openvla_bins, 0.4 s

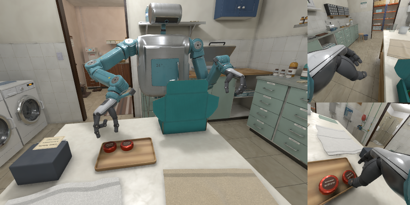R -187 119 563, 17 99 0, -67 11 -73, 41, tips 15 8 124, 15 85 126, 6 44 74. L 407 -59 721, -35 92 -18, -73 -14 67, 32, tips 15 -23 125, 21 -70 125, 4 -70 125. Base. Camera 384, -2 -93 -35

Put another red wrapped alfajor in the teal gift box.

130 153 133 128 128 128 109 128 128 128 128 128 128 128 128 128 128 128 128 128 128 128 84 128 128 128 128 128 128 128 128 128 128 128 128
